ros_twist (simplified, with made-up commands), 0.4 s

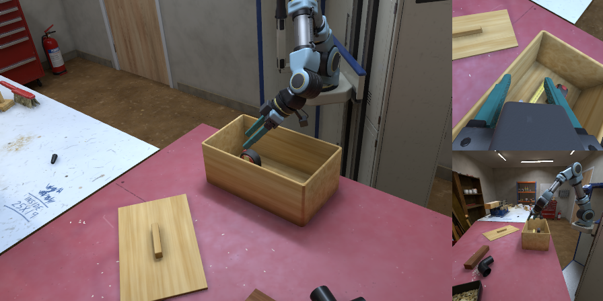R 563 -457 196, -15 -66 -73, -97 22 0, 56. Camera 1619 -561 896, -82 3 -57, 9 99 -8

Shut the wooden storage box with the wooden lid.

twist: {linear: {x: 0.083, y: -0.150, z: 0.034}, angular: {x: -0.26, y: -0.03, z: 1.02}}
gripper: {position: 0.056}
